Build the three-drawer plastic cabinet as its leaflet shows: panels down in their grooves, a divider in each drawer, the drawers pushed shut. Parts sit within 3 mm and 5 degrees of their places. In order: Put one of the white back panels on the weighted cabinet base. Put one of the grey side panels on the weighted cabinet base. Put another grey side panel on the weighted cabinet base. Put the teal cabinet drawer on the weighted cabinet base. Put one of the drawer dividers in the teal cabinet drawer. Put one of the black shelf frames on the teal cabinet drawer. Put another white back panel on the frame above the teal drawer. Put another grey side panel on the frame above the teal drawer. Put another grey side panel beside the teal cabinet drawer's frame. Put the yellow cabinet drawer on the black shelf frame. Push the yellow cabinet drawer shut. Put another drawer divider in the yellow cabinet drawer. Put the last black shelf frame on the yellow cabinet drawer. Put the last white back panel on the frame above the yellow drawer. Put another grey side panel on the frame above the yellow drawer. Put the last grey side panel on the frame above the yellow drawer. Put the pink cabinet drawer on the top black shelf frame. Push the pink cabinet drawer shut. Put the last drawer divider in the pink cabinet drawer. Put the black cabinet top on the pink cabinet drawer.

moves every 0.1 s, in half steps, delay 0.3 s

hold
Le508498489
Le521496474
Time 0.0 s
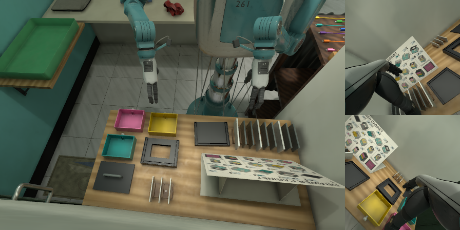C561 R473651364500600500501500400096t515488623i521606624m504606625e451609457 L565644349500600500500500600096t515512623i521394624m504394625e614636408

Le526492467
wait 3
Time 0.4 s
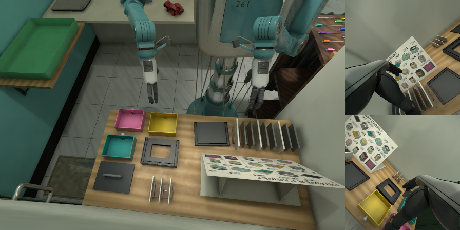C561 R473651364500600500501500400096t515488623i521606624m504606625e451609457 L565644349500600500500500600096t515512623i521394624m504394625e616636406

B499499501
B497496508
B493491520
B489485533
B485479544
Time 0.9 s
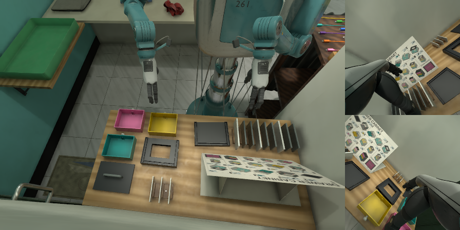C561 R473651364500600500501500400096t515488623i521606624m504606625e450609457 L565644350500600500500500600096t515512623i521394624m504394625e618635404

B481474553
B479471561
B477468568
B476465573
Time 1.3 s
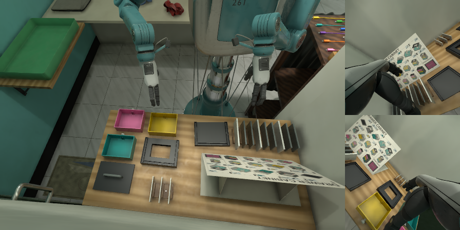C561 R474651360500600500510500401096t515488623i521606624m504606625e443609451 L567644354500600500490500600096t515512623i521394624m504394625e614635413

B475464575
B475465574
B476466572
B478467568
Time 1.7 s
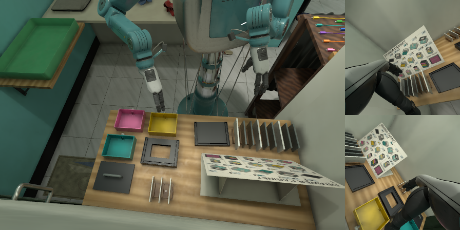C561 R477651353500600500530500405096t515488623i521606624m504606625e428609435 L569644366500600500470500595096t515512623i521394624m504394625e603635433

B480470561
B482475553
B485480544
B488485533
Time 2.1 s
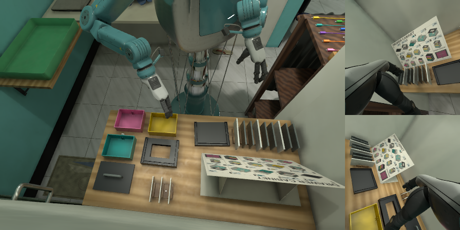C561 R482651345500600500551500414096t515488623i521606624m504606625e416609414 L568643378500600500450500586096t515512623i521394624m504394625e587635452

B492490521
B497496509
hold
hold
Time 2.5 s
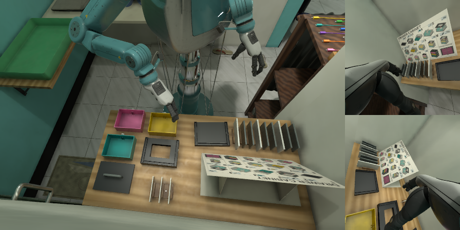C561 R485651341500600500562500422096t515488623i521606624m504606625e410609400 L566644386500600500438500578096t515512623i521394624m504394625e575635461

hold
hold
hold
hold
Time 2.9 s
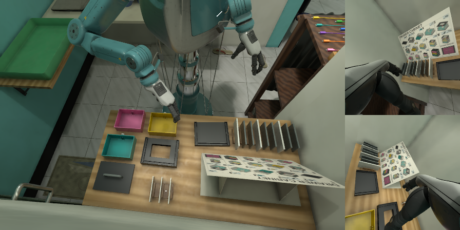C561 R486651340500600500563500423096t515488623i521606624m504606625e410609398 L567644387500600500437500577096t515512623i521394624m504394625e574635462

hold
R500504500 L500504500
R500516500e504520503 L500516500e500516500
R500532500e505540506 L500532500e501534497
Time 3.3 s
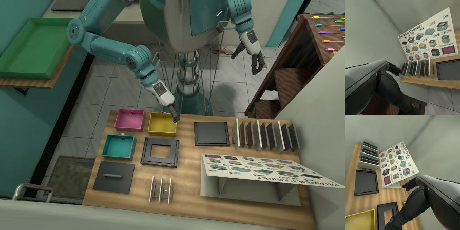C561 R486651340500600500563500423096t515488623i521606624m504606625e410609399 L566644387500600500437500578096t515512623i521394624m504394625e574635462

R500546500e506552508 L500546500e502546499
R500554500e509554509 L500554500e502548504
R500554500e508552507 L500554500e500548504
R500546500e504548505 L500548500e500546500
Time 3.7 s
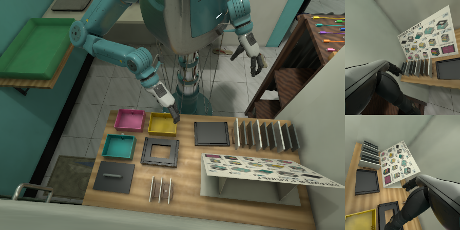C561 R486655340500600500563500423096t515488623i521606624m504606625e411613399 L566647387500600500437500578096t515512623i521394624m504394625e574639463

R500542500e504546505 L500544500e501544497
R500542500e504546505 L500540500e501544497
R500532500e504542503 L500532500e502542490
R500516500e502530499 L500516500e502528490
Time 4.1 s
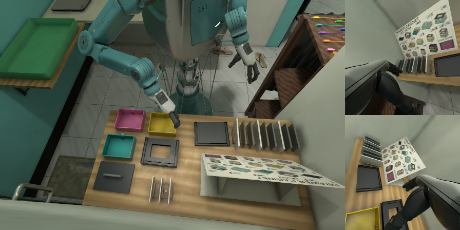C561 R486666340500600500563500423096t515488623i521606624m504606625e412624401 L566658387500600500437500578096t515512623i521394624m504394625e574649463

R500504500e502512499
hold
hold
hold
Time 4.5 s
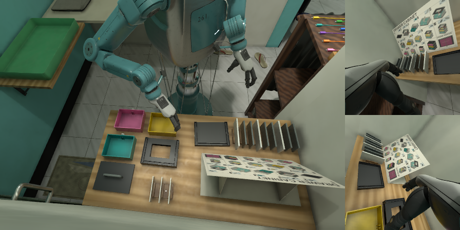C561 R486673340500600500563500423096t515488623i521606624m504606625e413632402 L566665387500600500437500577096t515512623i521394624m504394625e574657462

hold
R520506499499496498500t500504501i500496501m500496500 L511500504t500496501i500504501m500504500
R542510500498492496500t500510501i500490501m500490500 L520500508t500490501i500510501m500510500
R564510498498488496500t500511501i500488501m500488500 L527500509t500489501i500512501m500512500
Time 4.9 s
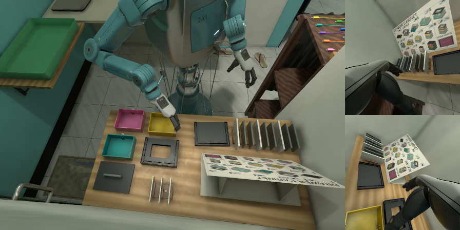C561 R486672340500600500564500423096t515488623i521606624m504606625e413632402 L566665387500600500437500577096t515512623i521394624m504394625e574657462

R572510498496484495500t500512500i500488500m500488500 L529500508499500503500t500488500i500512500m500512500
R576510497496480495500t500512500i500489500m500488500 L528500507t500488500i500511500m500512500
R576508497497478493500t500512500i500489500m500488500 L528500507499502503500t500488500i500511500m500512500
R578506496497478490500t500513500i500489500m500488500 L527500505500502504500t500487500i500512500m500512500
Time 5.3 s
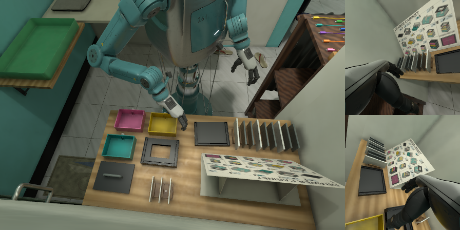C561 R496674340502600499568498427082t515498624i521594626m504596625e416635397 L571665388500600500437500577082t515502624i521406626m504404625e576657463

R577506494497476490500t500512500i500489500m500488500 L530500503500502504500t500488500i500511500m500512500
R576506492497476490500t500511500i500488500m500488500 L539502503499504507500t500489500i500512500m500512500
R575506490498476487500t500510500i500488500m500488500 L552504502499506512500t500490500i500512500m500512500e550492520
R575506490498478487500t500509500i500487500m500488500 L574510497497510517500t500491500i500513500m500512500e587480529
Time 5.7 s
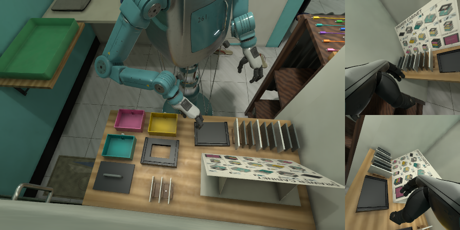C561 R512676339507600497579493439054t515512624i521581626m504582625e424640387 L576665389497600499438498578054t515488624i521419626m504418625e579658466

R575508490498478487500t500510500i500494500m500493500 L592514493495514522500t500490500i500506500m500507500e595472536
R575508490498478486500t500509500i500494500m500495500 L595524490491514522500t500491500i500506500m500505500e569478542
R573508491498478486500t500504500m500496500 L584532486488512517500t500496500m500503500
R573508496496478487500t500500499m500499500 L560544491487506504500t500500499m500501500
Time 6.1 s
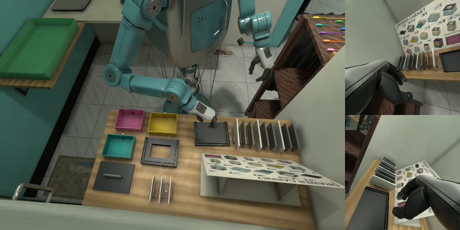C561 R529678337515599497587485453028t515524624i521566626m504567626e434644379 L589666389488599499443494582028t515476625i521434626m504433625e590656470

R574508497493478486500t501507498i500494498m500496499 L538550500485500492500t500493498i500506498m500504499
R574510502493480486500t500502500i500500499m500499500 L513550509484492481500t500499500i500500499m500501500
R572516503491482486500i500501500 L498542514485486474500i500499500
R569526505491482486500 L485532519488482470500t500502501
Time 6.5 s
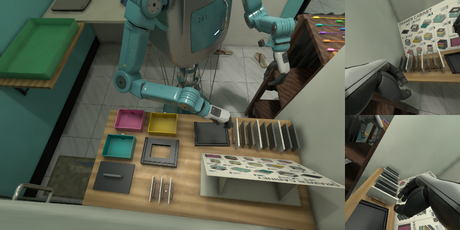C561 R545679335525597498592476469018t515530624i521562626m504563625e444646373 L604673386479597492449496586018t515470624i521438626m504436625e600652478

R563538505491482486500 L479518521493478472500
R545552505493486490500 L476498525498476477500
R526560503495490494500e529508506 L475478526503474483500
R512554501 L477454531511472490500
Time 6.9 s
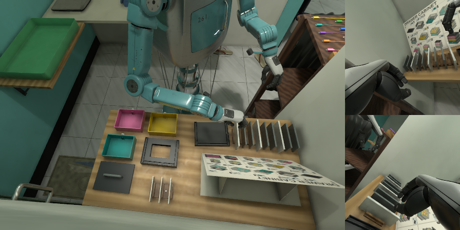C561 R561684336535594497592465483016t515532624i521563625m504562625e455648369 L604681389499598482442514580016t515469624i521438625m504438625e593656488

R504542500499498498500 L483436533516470497500e483506455
R500524500 L496432533517474503500e512498447
L510440531516480506500e521494452
L521460525511486504500
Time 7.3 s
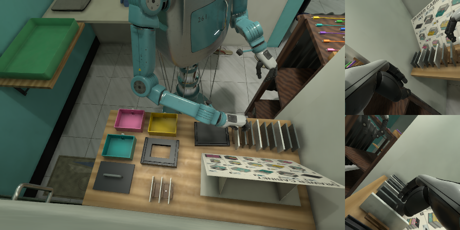C561 R566695336539592496592461490016t515532624i521563625m504562625e462650370 L600675396512598487429518568016t515469624i521438625m504438625e582659488

L525478519507492501500
L517490512
L506496504503500501500
hold
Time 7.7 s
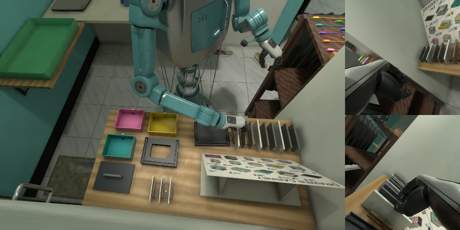C561 R566697336539592496592461491016t515532624i521563625m504562625e463650370 L602664402511599496420511559016t515469624i521438625m504438625e584659479

hold
hold
R500512500
R498524501499500498500
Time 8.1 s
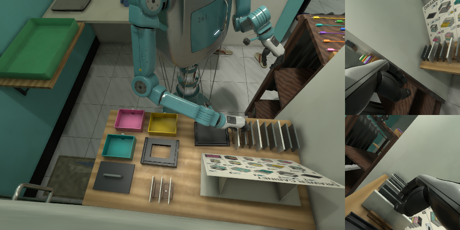C561 R566697336539592496592461491016t515532624i521563625m504562625e463650370 L604663403510599498420510559016t515469624i521438625m504438625e585658479

R498530501
R500530500t500503500i500497500m500497500
R502526499t500505500i500495500m500495500
R500520500499500503500i500495500m500495500
